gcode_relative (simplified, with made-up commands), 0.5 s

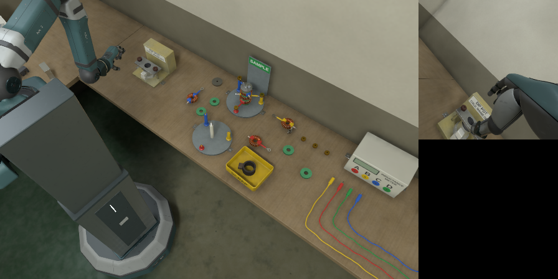R 253 -459 207, 19 -49 -85, 31 -79 52, 47, tips 15 5 124, 15 89 125, 6 43 74. Base. Camera -831 28 1279, 39 -35 -85, -73 -68 -5

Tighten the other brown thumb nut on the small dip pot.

M2
